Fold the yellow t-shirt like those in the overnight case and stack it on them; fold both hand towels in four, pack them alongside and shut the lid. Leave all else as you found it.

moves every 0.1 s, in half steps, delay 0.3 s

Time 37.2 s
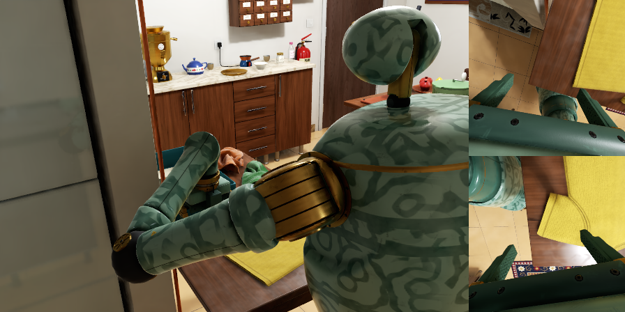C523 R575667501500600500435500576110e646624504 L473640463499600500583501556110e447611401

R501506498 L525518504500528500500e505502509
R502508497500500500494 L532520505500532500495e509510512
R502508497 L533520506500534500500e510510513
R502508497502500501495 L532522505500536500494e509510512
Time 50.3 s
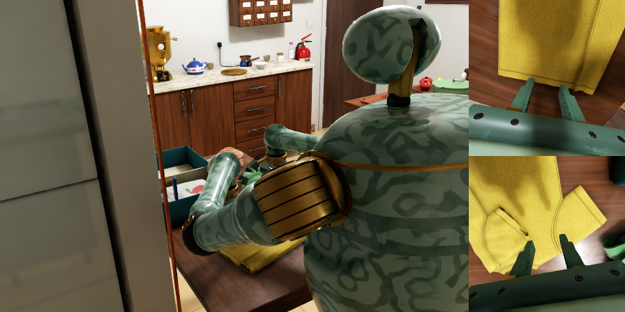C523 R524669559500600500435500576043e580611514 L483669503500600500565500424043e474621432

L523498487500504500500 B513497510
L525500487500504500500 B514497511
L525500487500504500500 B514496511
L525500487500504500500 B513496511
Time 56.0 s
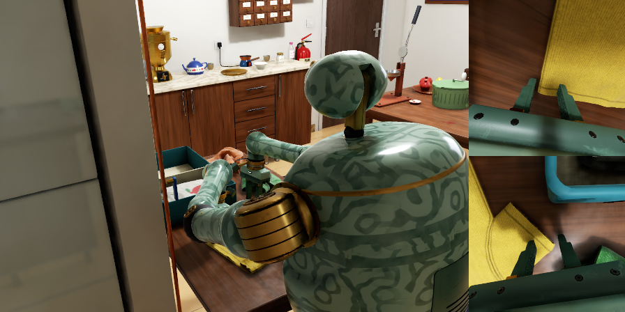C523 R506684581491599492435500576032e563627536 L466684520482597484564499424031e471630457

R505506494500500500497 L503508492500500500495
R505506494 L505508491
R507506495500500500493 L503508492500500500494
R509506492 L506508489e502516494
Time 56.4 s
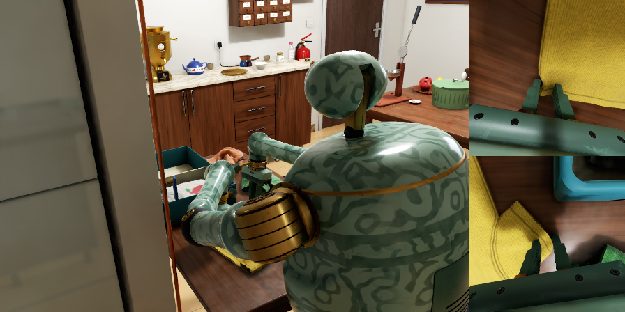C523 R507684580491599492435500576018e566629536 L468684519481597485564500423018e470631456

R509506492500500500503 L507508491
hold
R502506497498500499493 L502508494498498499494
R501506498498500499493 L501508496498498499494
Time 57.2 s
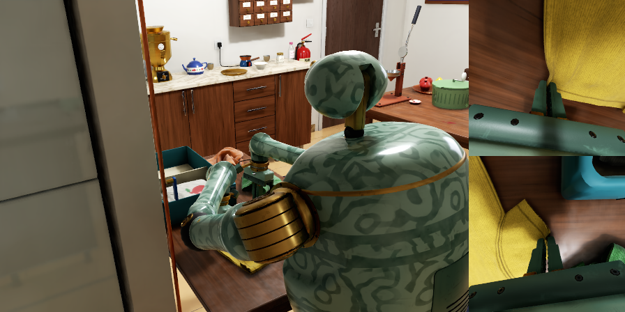C523 R508684579491599492435500576005e568632536 L469684517482597485565500424004e469633454

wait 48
R502500497 L500506497502500501500
R505492497 L501502496
R508482493502500501500 L502498494503500502500
R509472489 L502494494506502505500
R514462483503500500500 L505488494508502506500
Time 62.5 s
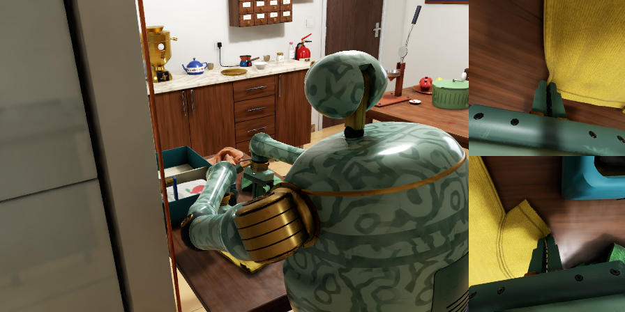C523 R509684578491599492435500576004e570633536 L469684517481597486565501424004e469634454

R519456479506500499500 L506484492509500505500
R521458476504500501500 L506482492509500505500
R524460473503500500500 L507484491511500506500
R526462470503500500500 L507486491511500506500
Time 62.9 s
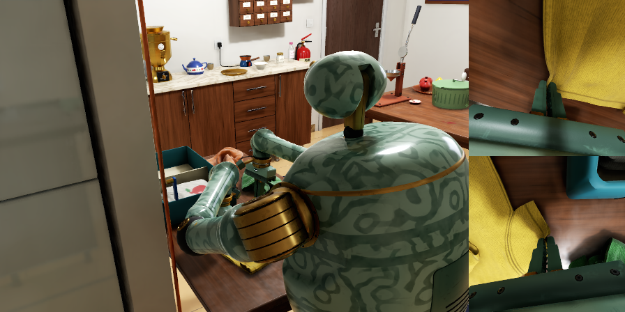C523 R511677576490599495435498576004e576635537 L470682516478597490564507423004e466635451

R529464467504500501500 L509486489509500505500
R530468465 L510486487509500505500
R531472463503500500500 L511488489511502506500
R532476462503500500500 L510490487511502506500
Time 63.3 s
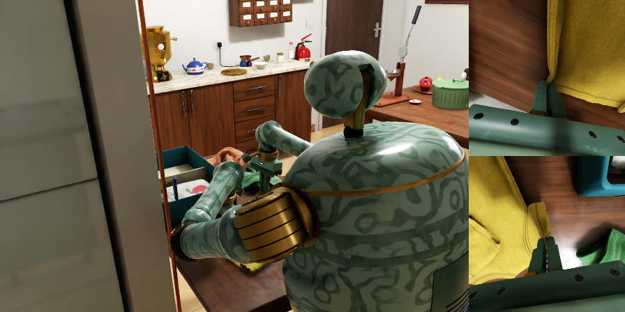C523 R516669570490599499435494576004e584636539 L471679514474597498563516424004e463636447

R535480462503500500500 L510490487509500505500
R536486460503500500500 L510492487509500505500
R535488459502500501500e543498503 L513494487511500506500
R536494457502500501500e541502499 L513496487511500506500
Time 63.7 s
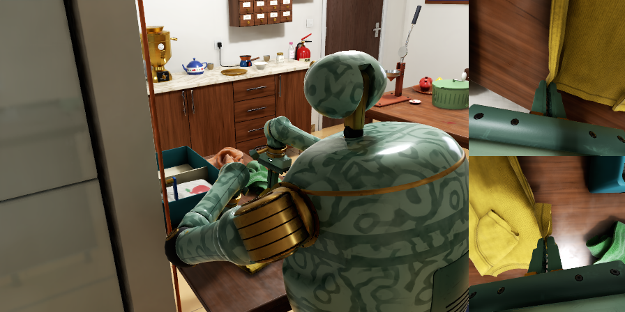C523 R523663562489599502435491576004e594635542 L474676512470595506562524425004e460638444

R536498457503502500500e540500498 L511498486509502505500
R535504459503500500500 L511498489509502505500
R534508460503500500500 L511500489511500506500
R534512463504500501500 L510502487511500506500
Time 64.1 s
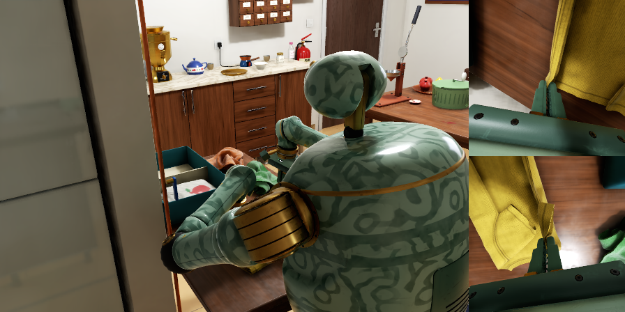C523 R530661553488599505436488576004e604634542 L476675509466593514560533427004e459640440

R533516465504500501500 L510504487511500506500
R530522465503500500500 L509506489509500507500
R529526467503500500500 L509508489508500506500
R526528470504500501500e527524478 L507508491509502505500
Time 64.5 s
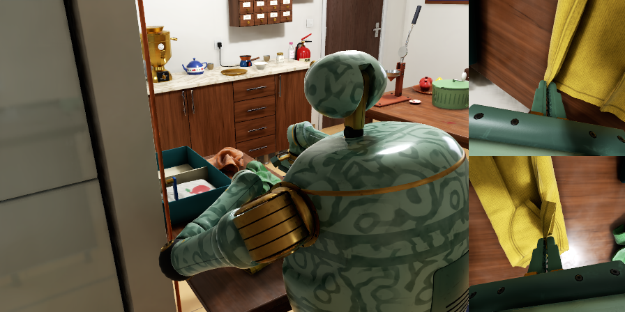C523 R538663544487599509436485575004e612635540 L478675507463590521558541430004e458642437

R525530471e525528474 L507508491511502506500
R521534473503500500500 L508510493511500506500
R519536479504502501500 L508510493511500506500
R515534484504502501500 L505510494509500505500
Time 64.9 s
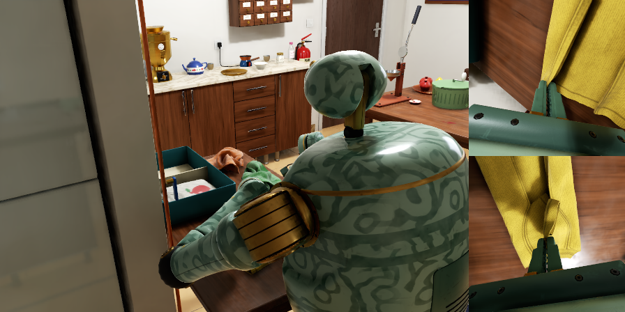C523 R543669537487598512436483575004e619640535 L480677504459587528556548432004e458645434

R510528487503500500500 L504508495508500503500
R506522489503500500500 L502508497506500502500
R505514494 L501506498
L501502498502502501500
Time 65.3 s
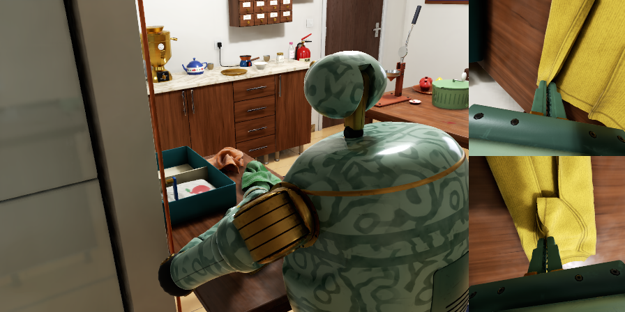C523 R547676533487598515437480575004e623645530 L481679503456583534554555436004e458647431

R501502498
hold
hold
hold
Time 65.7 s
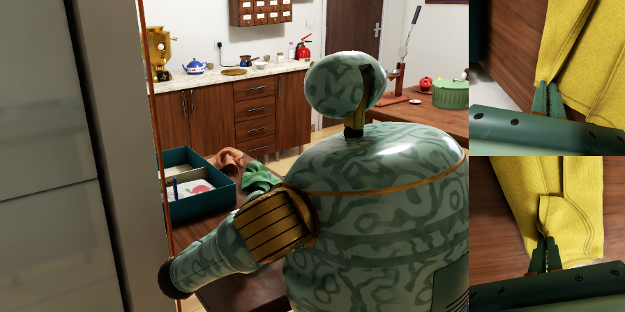C523 R548679532487598516437480575004e624646529 L482680503455582537553557437004e458647430

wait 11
R502498497497500498510 L501500498495500491510
R505498494494500495514 L504500495489502481514
R505500494492500494500 L504500495486504476500
R507500495493500492504 L504502495486504476504
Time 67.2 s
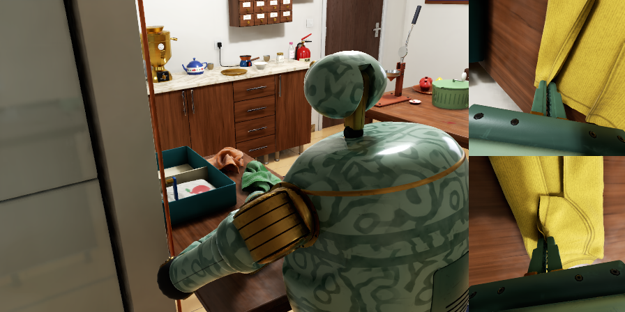C523 R548679532488598515437481575012e624645529 L482680503458583535554555436014e458647430

R507500495492500491500 L504500495486504476500
R505500494491500493504 L504500495484504478504
R505500494492500494500 L506500492483504479500
R506500492494500495504 L511500489482502481504
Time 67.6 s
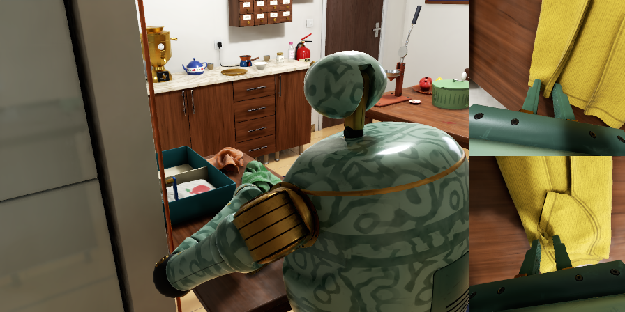C523 R549679531493599509436489576022e622643532 L483681502474593527560537429022e456645430

R506500492494500495500 L511500486479500481500
R506500492495500496504 L512502484478500483504
R506500492495498496500 L511500486480500484500
R507500491494498495500 L513500487482500484500
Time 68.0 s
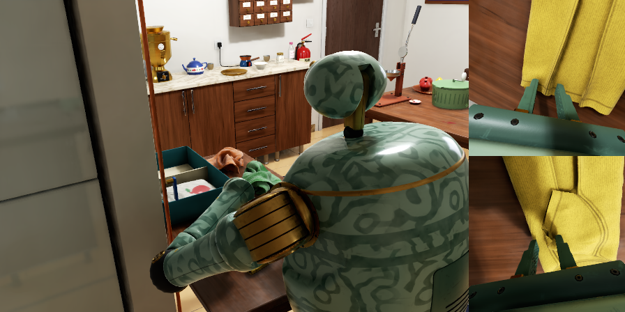C523 R550679529497600503436496576030e622642533 L484681500489599513564517425030e454642432

R510498487 L514498485489500489500
R514498485e509502495 L514498483495500496500
R516498482 L514498483
R516498482 L514496483e501504493
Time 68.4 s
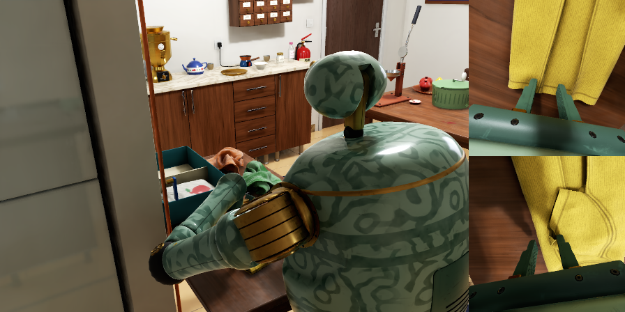C523 R552680527500600500435500576034e622641534 L487681497500600500564500424034e454639434

R514500483 L514496483
R511496483500500500505 L515492484500500500505
R499472482 L518470486
R484446482500500500505 L520444490500500500505
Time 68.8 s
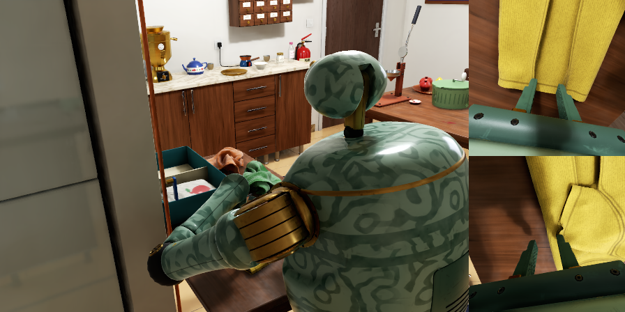C523 R555679524500600500435500576034e625641532 L490681493500600500565500424034e453640433

R476436481 L520432490
R478440483 L520434490
R489464489 L512460494e494470518
R495486496
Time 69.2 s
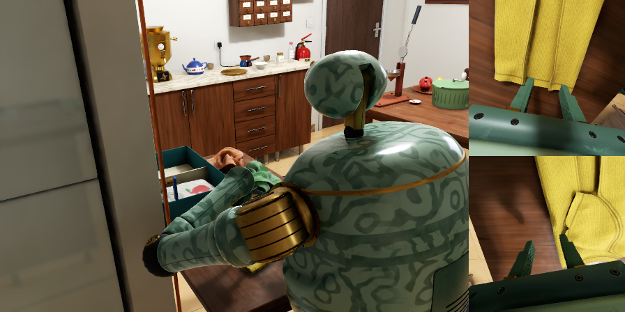C523 R552670520500600500435500576044e619634539 L494671491500600500565501424044e449631436

R498498499
L500498500
hold
R501500498501500498500
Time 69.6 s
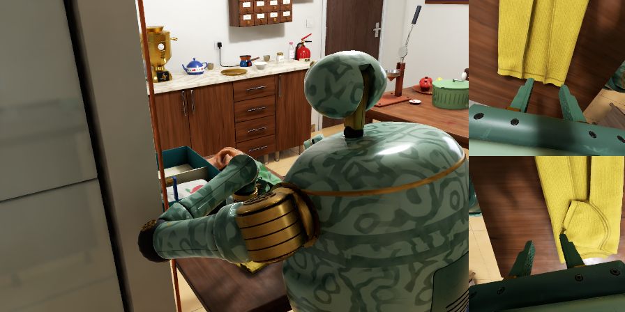C523 R551665519500600500435500576044e616631542 L496666490500600500565500424044e448628438

hold
R500498500 L503498500
R500498500 L503498500
hold
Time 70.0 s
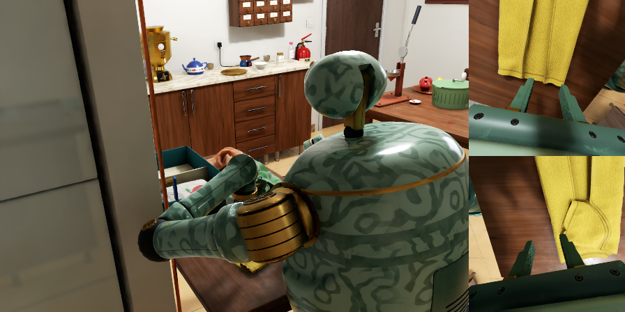C523 R551665518500600500435500576044e616631542 L496665490500600500565500424044e448628438

hold
R491498488499500502500 L502498491
R479496476498500503500e474514497 L504496482502500497500
R467494464496500505500e458516498 L507496472504500495500
R456494453495502506500e444514500 L508496463505500494500
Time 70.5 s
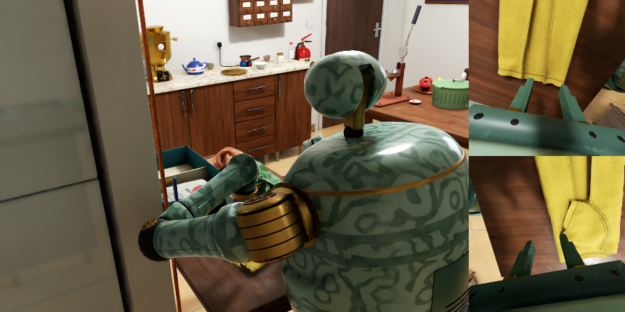C523 R550665518500600500435500576044e614631542 L496665490500600500565500424044e448627438

R444494441494502508500e427516499 L510492455506502492500
R438492433491500508500e419518493 L509490449506502492500
R441492436492500507500e426516488 L510492452506500492500
R452492447494500508500e438512485 L510494462505500494500
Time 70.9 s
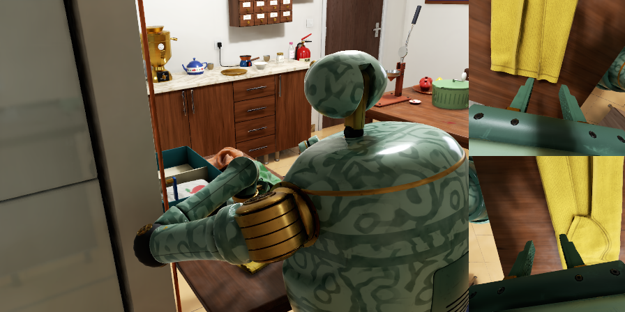C523 R542664510496600497436500577044e602634542 L498664483504600503564500423044e445629432

R464494459495500506500e454512487 L508496471504500495500
R475496473496500505500 L506498479502500497500
R487498487 L503498490
hold
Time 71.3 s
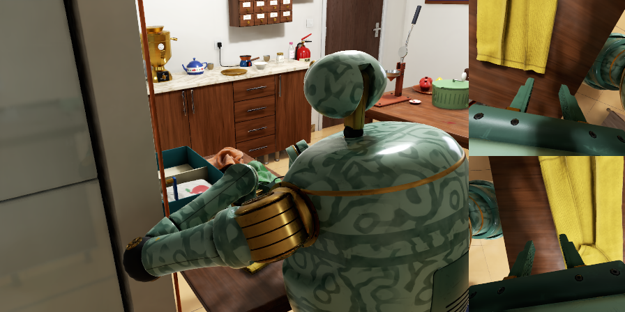C523 R530663497491599492436501577044e588637540 L500663474509599508564500423044e442631424

hold
hold
hold
R501498498 B497498502
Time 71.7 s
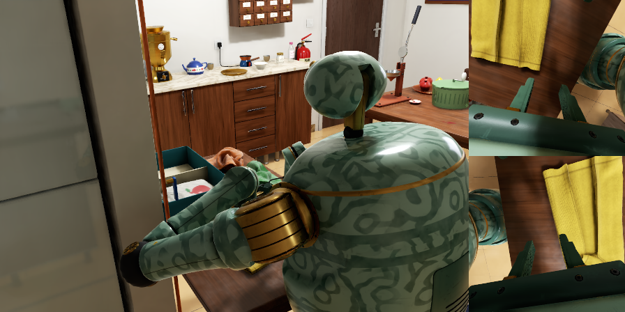C523 R527663495490599491436500577044e586638539 L500663472510599509564500423044e442631423

B491494505
B485489508
L505498497500500500500 B479484511
B473480515
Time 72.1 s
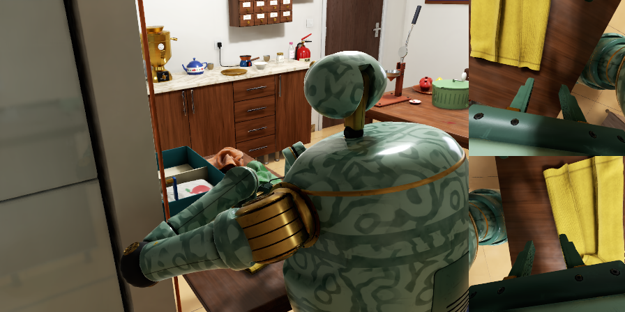C523 R528663494490599491435501576044e587637539 L501663471510599509564500424044e444631422

B469477518
B464474520
B460471522
B458469523
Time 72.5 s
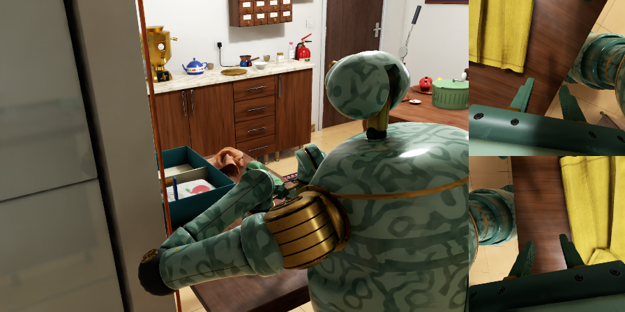C523 R539663489490599490432500573044e596637536 L513663465510599509568500426044e458631413

B455466525
B453465526
B453465526
B453465526
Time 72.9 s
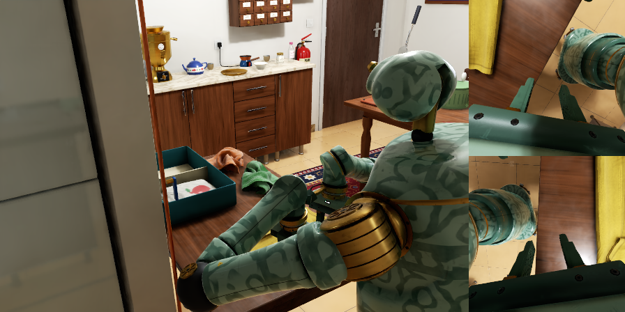C523 R556663482491599489427500568044e610637533 L532663456510599510573500431044e481631400

B454465526
B457468524
B459470523
B461471521
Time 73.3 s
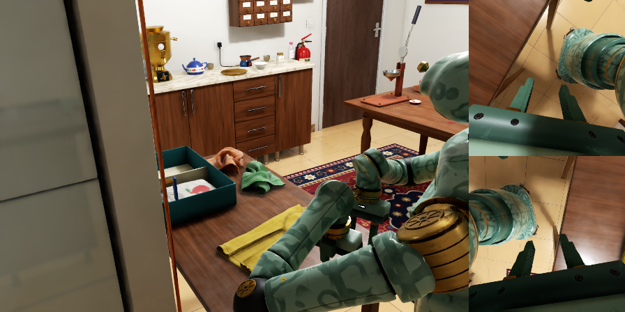C523 R577663475491599489422500562044e625637530 L555663447508599511578500437044e507631388

B466475519
B471478516
B476482514
B482487510
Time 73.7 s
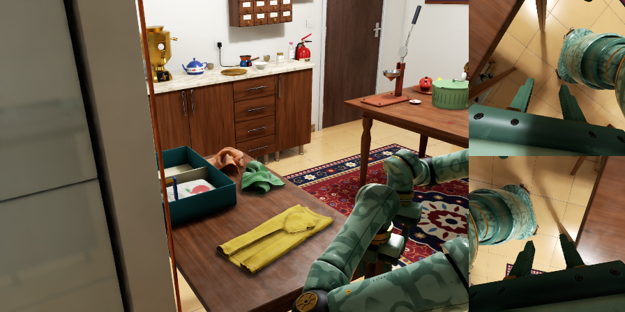C523 R594663471492599488418500557044e638637529 L574663442508599511582500443044e530631379

B487491507
B493495503
B498497502
B500495504
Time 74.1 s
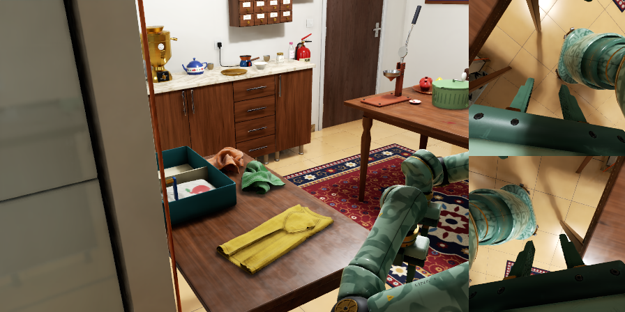C523 R602663469493599488416500554044e645637529 L583663439507599511584500445044e542631376

B499490509
B498484513
B498478517
B498473520
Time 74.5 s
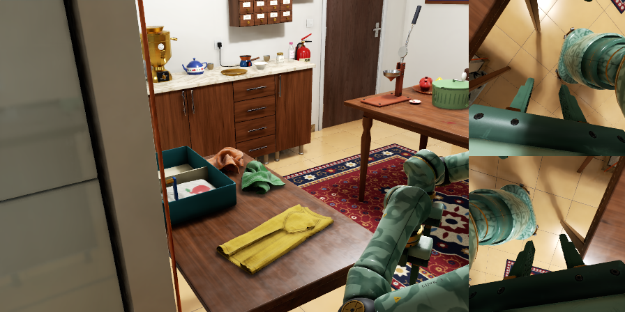C523 R603663470493599488415500553044e645637531 L584663440507599512585500447044e544631376

B498468524
B497463528
B497459532
B497455535
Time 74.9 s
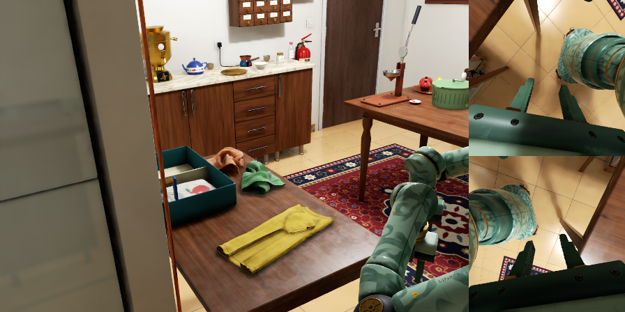C523 R606663476494599488412500548044e645637538 L589663444507599512588500452044e553631378

B496452536
B496448539
B496445542
B497443544
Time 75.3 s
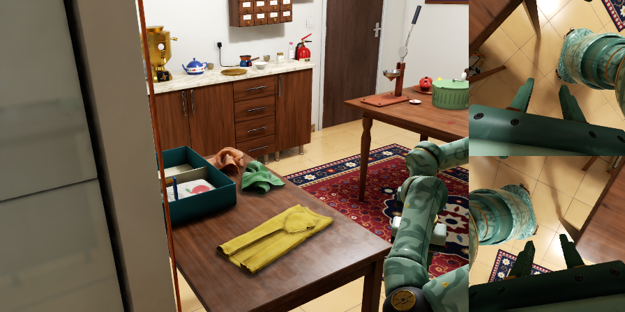C523 R611663485495599487408500538044e643637552 L597663452505599513592500461044e568631382

B497441546
B496440546
B496439546
B496439547
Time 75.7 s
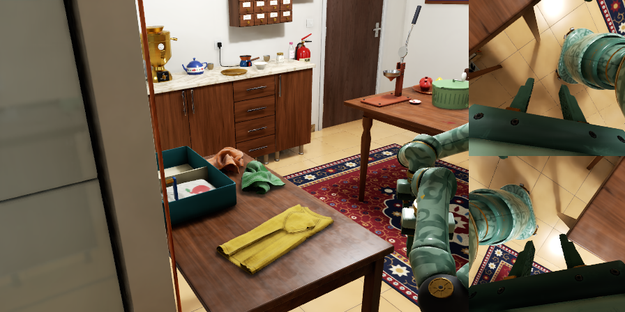C523 R616663498497599486403500526044e638637568 L607663464504599513597500474044e587631390

B496438548
B496440546
B496440546
B496442544
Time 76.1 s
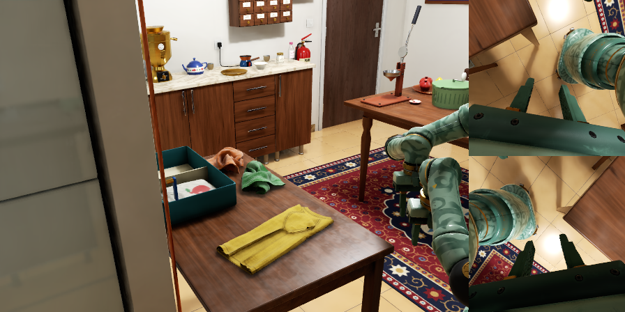C523 R619663513499599486401500511044e631637585 L615663477502599514599500488044e606631402

B497444542
B497446541
B497450539
B496454536
